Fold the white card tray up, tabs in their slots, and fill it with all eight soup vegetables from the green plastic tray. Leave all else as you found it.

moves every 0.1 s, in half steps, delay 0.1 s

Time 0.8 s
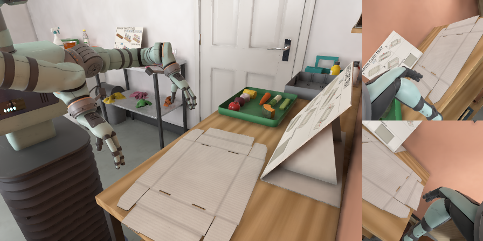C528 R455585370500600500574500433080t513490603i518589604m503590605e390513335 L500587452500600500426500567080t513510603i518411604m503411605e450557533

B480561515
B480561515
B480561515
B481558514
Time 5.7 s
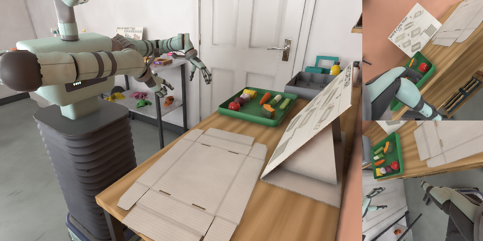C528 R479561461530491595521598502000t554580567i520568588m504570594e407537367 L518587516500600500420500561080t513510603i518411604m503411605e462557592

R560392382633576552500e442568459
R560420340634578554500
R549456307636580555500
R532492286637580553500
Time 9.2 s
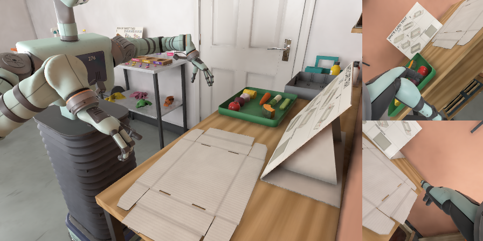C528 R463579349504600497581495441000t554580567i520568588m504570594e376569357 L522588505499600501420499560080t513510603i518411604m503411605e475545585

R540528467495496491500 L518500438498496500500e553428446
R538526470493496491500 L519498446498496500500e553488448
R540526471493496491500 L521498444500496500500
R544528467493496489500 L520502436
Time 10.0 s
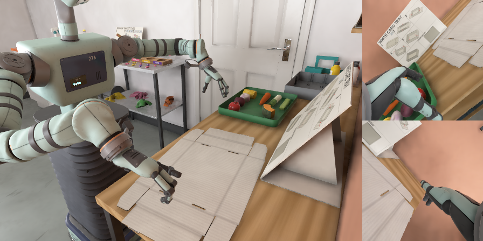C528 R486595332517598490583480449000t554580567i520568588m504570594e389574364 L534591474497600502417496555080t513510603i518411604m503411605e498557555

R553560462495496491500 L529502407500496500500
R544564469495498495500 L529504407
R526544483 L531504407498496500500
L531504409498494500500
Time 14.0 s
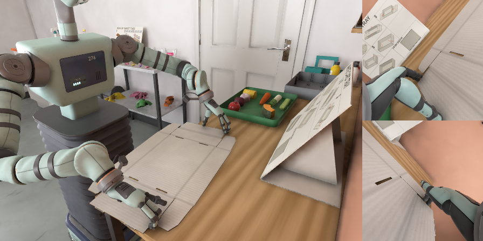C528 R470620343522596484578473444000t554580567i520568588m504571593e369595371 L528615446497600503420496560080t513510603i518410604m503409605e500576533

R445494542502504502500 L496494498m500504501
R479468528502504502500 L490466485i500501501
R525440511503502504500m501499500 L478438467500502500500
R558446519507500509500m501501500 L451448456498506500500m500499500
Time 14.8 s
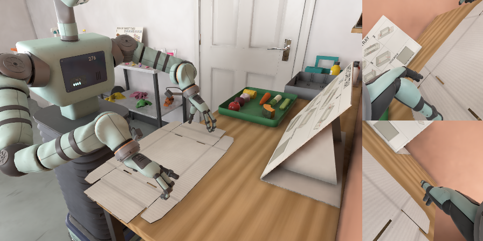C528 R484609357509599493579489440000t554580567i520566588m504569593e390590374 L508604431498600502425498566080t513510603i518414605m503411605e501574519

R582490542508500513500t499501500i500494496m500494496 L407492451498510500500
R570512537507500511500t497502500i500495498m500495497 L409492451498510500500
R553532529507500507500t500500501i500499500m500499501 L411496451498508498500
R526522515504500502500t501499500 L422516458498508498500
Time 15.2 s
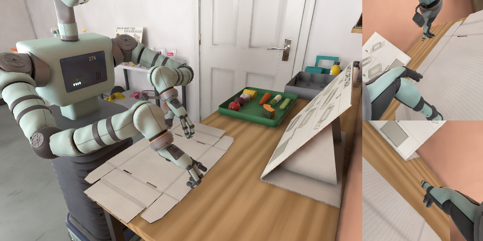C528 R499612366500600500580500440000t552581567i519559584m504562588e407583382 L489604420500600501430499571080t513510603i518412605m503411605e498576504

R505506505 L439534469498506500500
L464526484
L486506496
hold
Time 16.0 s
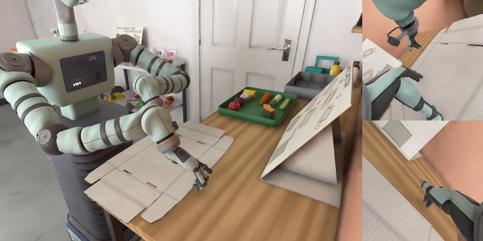C528 R501614366500600500580500440000t554580567i519561584m504563590e408582383 L481609415500600500431500573080t513510603i518412604m503411605e494580500

Re499470510 Le491480509
R496496503e501468512 Le489480509
Re501470512 L498496504e489482509
R498496502 L498496502e491486505
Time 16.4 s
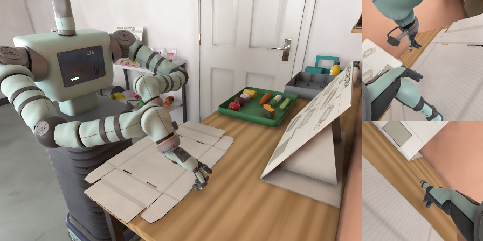C528 R500613366500600500580500440000t554580567i519561584m504563590e407576385 L481609415500600500431500573080t513510603i518412604m503411605e492576501

hold
hold
hold
hold
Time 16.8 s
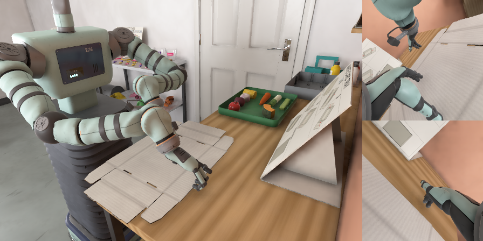C528 R500614366500600500580500440000t554580567i519561584m504563590e407575385 L481609415500600500431500573080t513510603i518412604m503411605e492575502

hold
L492516499
R498498502 L486534496
R496504500 L490530497
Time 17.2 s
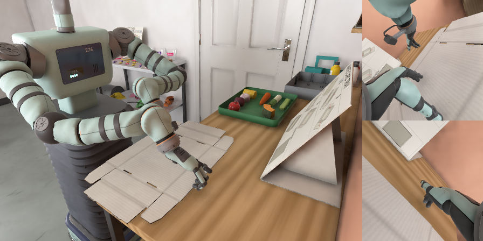C528 R500614366500600500580500440000t554580567i519561584m504563590e407575385 L480613415500600500431500573080t513510603i518412604m503411605e490577501

R496506500 L496520500498500498500
R494508499500498500500 L496510503493500491500
R494512499 L495506505490500487500m500499501
R496512498 L496504503488500482500
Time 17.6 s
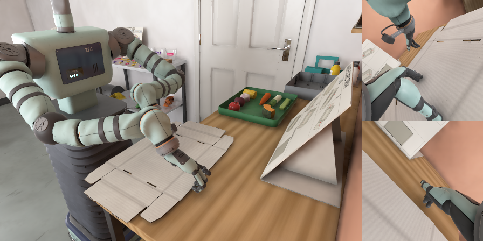C528 R500616366500600500580500440000t554580567i519561584m504563590e406576385 L479615415506600495432508572080t513511603i518412604m503411605e489579503

R494510501 L496504503486500482500
R478504514 L496504503491500489500
R467498524
R474498517 L500510500505500507500
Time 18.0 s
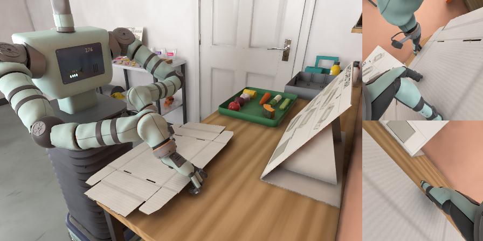C528 R496618368500600500580500440000t554580567i519561584m504563590e402580385 L479614415515598489433518572080t512511603i518412604m503411605e488581504

R489498507 L502514498512500516500m501499500
L504520498516502520500
R502496500i500499500 L504522498514502520500
R498486504 L502522500510500513500t501499501
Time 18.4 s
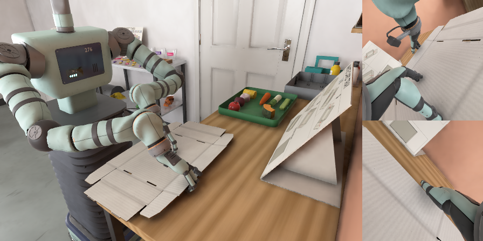C528 R494618369500600500580500440000t554580567i519562586m504563590e401581385 L479615414504600497432505573080t512511603i518412604m503410604e489579502

R491474507 Lt501499500m502500502
R484462512i500497498 Lm502500503
R478456517i500495497
R471460523i500495496m500497498 Lt502499501
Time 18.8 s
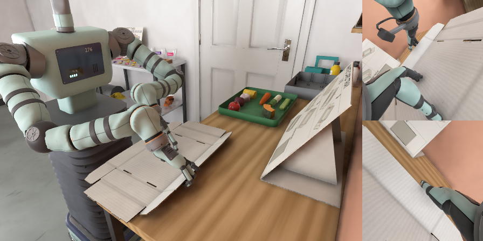C528 R491613371499600501580501440000t554580567i519564587m504564590e399582384 L479615414503600497431504573080t512511603i518412604m503411604e489579502

R465468526t500501500 Lm502499503
R462480530t499501500
R462492530t496502500i500496498m500496498 Lt502497501m501497503
R464506528
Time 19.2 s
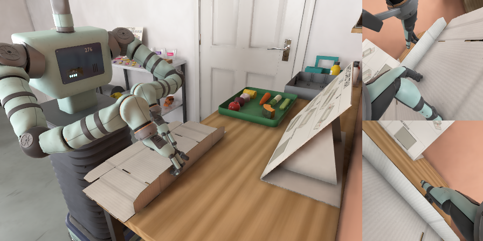C528 R483609377500600500580500440000t553581567i519562585m504563590e394587384 L479615414503600497431504573080t512512603i518412604m504412605e489579502

R467516526t496502499m500496498 Lt502496501m500497502
R474528519e472518501 Lm500497501
R483536510t499500500m500496498 Lm500497501
R491528505t501500500 Lm500497501
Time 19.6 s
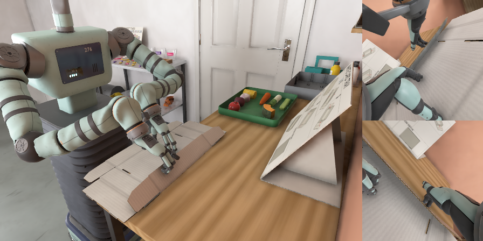C528 R478613381501600499580499440000t549583566i519560583m504564587e389591384 L479615415503600497432504573080t512512603i518412604m504411606e489579502

R494518503t502499500i500499500m500495500 Lt503496502m500496501
R496492502i500499500m500495499
R500464498t502499500 Lm499496501
R502442496m500495499 Lm499496500
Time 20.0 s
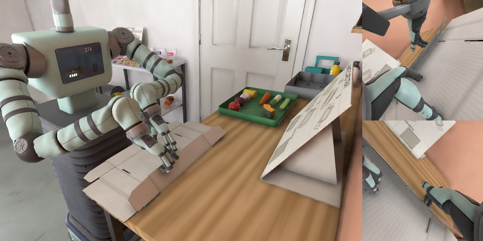C528 R478609381500600500580500440000t551582566i519559582m504562586e390590384 L479615414503600497432505573080t512511603i518412604m504411606e489579502

R502438498500496500500 L502518500
R491458505494486497500i500501501m500501502 L506488501507506507500m499496500e512480499
R476480511491474493500t502499501i500505504m500507505 L510458499505514507500e524464501
R466488516489468491500i500507505m500509506 L510452499502524504500m500500499
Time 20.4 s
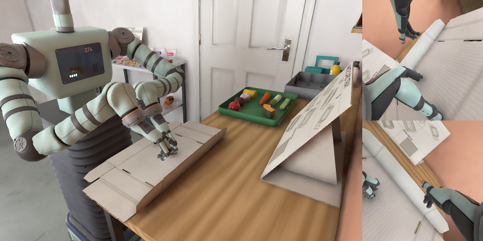C528 R476601382503600497586496449000t553581567i519561584m504562588e388589382 L480611414501600499435501576080t515508604i518412604m503407606e492576502

R459488521489468493500i500507504m500509505 L505468505502534502500t499502499m500503499
R459488525489468493500m500505503 L507484507500536500500t498503499
R463490524489468493500 L511492505500536500500
R465494522489468493500 L514498502500536500500
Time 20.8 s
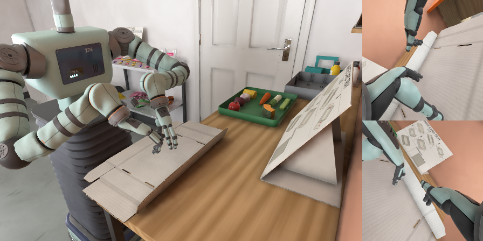C528 R468598386512599489595486473000t554580567i519567588m504570593e377590378 L482607415501600500458500591080t513511603i518412604m503410605e496571507

R465496520489468493500 L516500502500536500500
R463500524489468495500 L514500502500538500500
R458504527487468494500 L514500504500538500500
R456510533487468494500 L512500503500536500500
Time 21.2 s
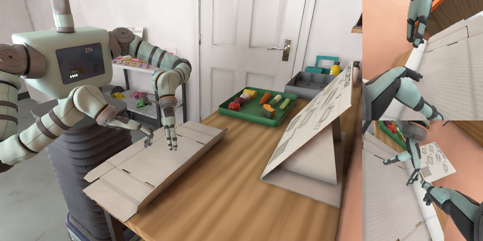C528 R460599391520597483598479499000t554580567i519568588m504570593e366591375 L486608415500600500485500599080t513511603i518412604m503410605e498568511

R455516541486468496500 L512500503500536500500
R454522545486470498500 L514500502500536500500
R454526547484470498500 L514500502500536500500
R452530549484468498500 L514502504500538500500
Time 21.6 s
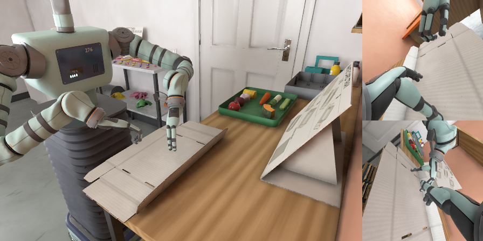C528 R450603400527594478594478525000t554580567i519568588m504570593e354592375 L489608415500600500513500599080t513511603i518412604m503410605e499566511

R452530549484470496500 L512502503500534500500
R452532551482470496500 L506498503500520500500
R451536553482470498500 L500496502500508500500
R453544557482472496500
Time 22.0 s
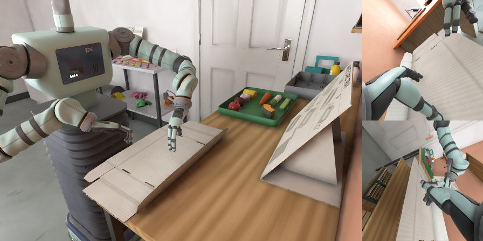C528 R440611411536589473585481548000t554580567i519568588m504570593e343593377 L491609415500600500529500596080t513511603i518412604m503410605e499566510

R459556556481476494500
R473574541483484492500
R485584524487492490500
R492554513493496493500
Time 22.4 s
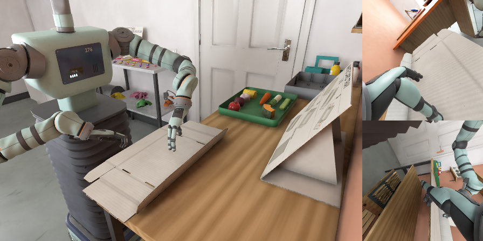C528 R434627420545583467577483561000t554580567i519568588m504570593e332597386 L491609416500600500529500596080t513511603i518412604m503410605e499566510

hold
hold
hold
hold
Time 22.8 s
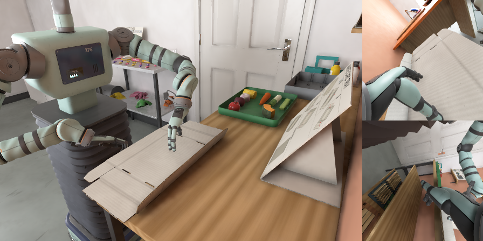C528 R434629420546582466577482562000t554580567i519568588m504570593e331598387 L491609415500600500529500596080t513511603i518412604m503410605e499566510

hold
Rt509491504i500505504m500502501
Rt516464518i500519507m500512502
Rt503434529i499533504m500524502
Rt471414525i498535498m499532498
Rt445421506i499523495m499524496
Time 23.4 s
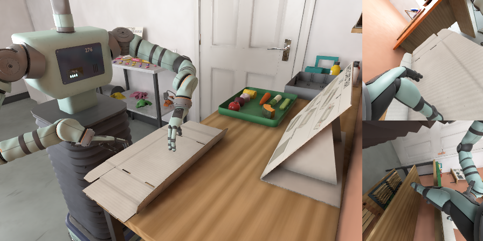C528 R434629420546582466577482562042t566535591i519594595m504588596e331598387 L491609415500600500529500596080t513511603i518412604m503410605e499566510

Rt457450494m499517495
Rt475475489i500503498
Rt490490493m500504498
Rt496496497
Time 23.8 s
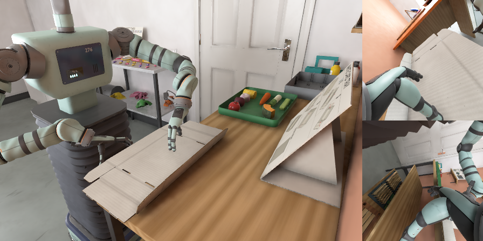C528 R434629420546582466577482562080t517471591i518610590m503610591e331598387 L491609415500600500529500596080t513511603i518412604m503410605e499566510

hold
Rt498500499 Li500498499
Rt499500499 Lt500505498i500493497m500497499
Lt498512494i500489495m500490495
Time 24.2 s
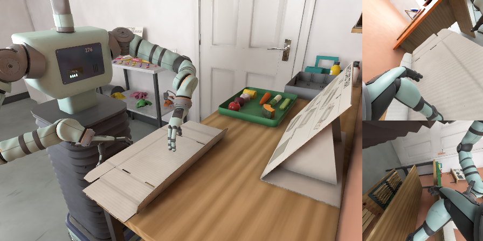C528 R434629420546582466577482562080t513469589i518610590m503610591e331598387 L491609415500600500529500596080t513511603i518412604m503410605e499566510

Lt499516489i500482489m500483489
Lt499515489i500484489m501483488
Lt499509491i500489491
Lt499505495i500493492m500494495
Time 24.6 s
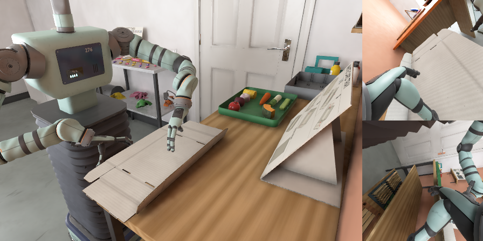C528 R434629420546582466577482562080t513469589i518610590m503610591e331598387 L491609415500600500529500596080t512528592i517396596m503393594e499566510

Li500497496m500498498
Lt502501499i500497496
Li500498497
R504500498 L500512502
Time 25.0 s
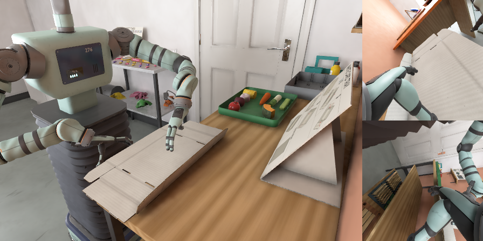C528 R434629420546582466577482562080t513469589i518610590m503610591e331598387 L491609415500600500529500596080t512531589i517391591m503389591e499566510

R517504492498502496500 L500542502500502500500
R526506487497504494500 L500560504500504500500
R528506485495504495500 L500554504
R524496489497502496500 L500538502
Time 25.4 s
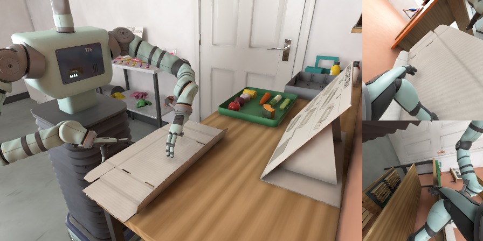C528 R438630418548580464577481561080t513469589i518610590m503610591e335599388 L491618416500600500531500595080t513531589i517390589m503389590e496571510

R513476495 L500524504
R506460497 Lm500503503
R504450497 Li501501501
R507446495502500502500m498502499 Lm501504504
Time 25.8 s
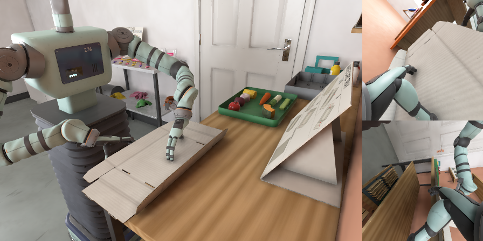C528 R441625417549579463577481561080t513469589i518610590m506608592e338598386 L491619416500600499531501595080t512532588i517389589m503387588e496572510

R516444488505500505500m497504498
R524448481511502509500 Lm501505505
R531454478514502516500m496505497 Li501501502
R538464472518502520500m495505497 Lt500499502m501506506
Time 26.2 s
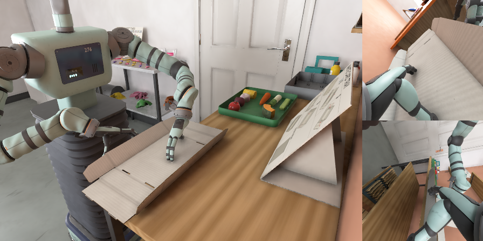C528 R444615414543584466578484560080t513469589i519610590m508608592e347594378 L491619415500600499530501595080t513532588i517389589m503387588e496572510

R540476469520502520500m494506497
R542490467520502520500m493506497 Li501502501m501507506
R542502469519502522500m492506497
R536514472517504522500m491506497 Lm502508506
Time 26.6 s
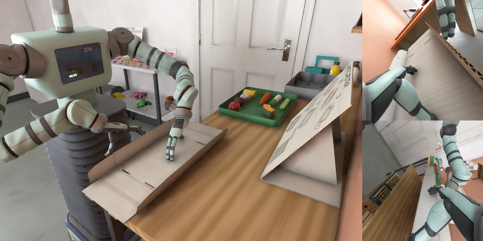C528 R451612409530593478580489559080t513469589i519610590m508609591e359585369 L491619415500600498530502595080t512532588i517390590m503387589e496572510

R527528479516504520500m491505497
R518528486512504516500m490503498 Lt501499502
R511518491 Lm502509507
R496500502m491498503 Lm502509506
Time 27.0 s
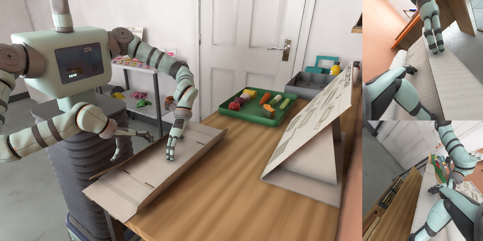C528 R454615406520597488581491559080t513469589i518610590m505616586e362584368 L490619416500600498530502595080t512532589i518390590m502387590e496572510

R472470519499506508500m490496505 L502524502504502500500i501501500m503510506
R446454530499506512500m493494505
R422464533500506516500m495494504 Li501500500m502510506
R410480515500506520500m499496503 Lm502511506
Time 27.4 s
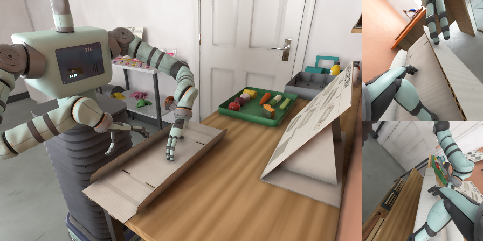C528 R446609411515598487582495557080t513469589i518610590m497613590e358579365 L491619415500600498531502595080t514532589i519391590m504388590e496572510

R409492485499506524500m504498501 Lt499498501
R419496454499504528500m506500500 Lt499498502i499500501m502511507
R432496429497504528500m506501499e440432477 Lt500498502i499500500
R440496416497504528500m504501499e444432483 Lm502512507
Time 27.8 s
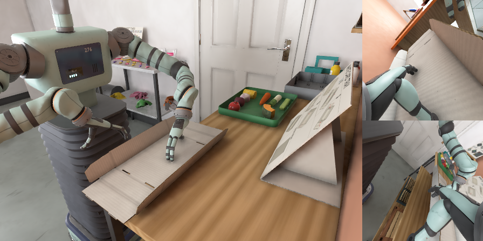C528 R426607406498599486584510554080t513469589i518610590m500610592e346567360 L491619415500600498530502595080t513532588i519390590m504388590e496572510

R442498412497502528500
R444496413495502526500 Li499500500
R446496411495504526500 Lm502513507
R458496429495502522500
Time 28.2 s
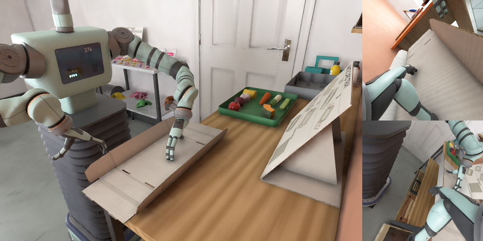C528 R413606387479596483581527552080t513469589i518610590m503611591e335552358 L491619415500600498530502595080t513532588i518390590m503388590e496572510

R478498465 Lt500497503
R495498491500500504500
Lm502513508
Lm502514508
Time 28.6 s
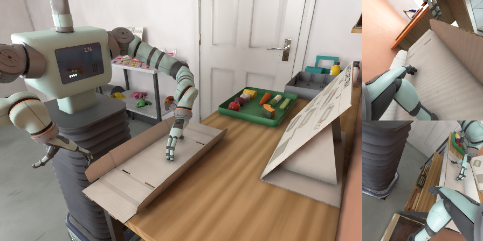C528 R409606379472594482579533551080t513469589i518610590m503611591e334549358 L491619415500600498531502595080t513532588i518390590m503388590e496572510

hold
Lt499497503
R504500498
Lm502515508
hold
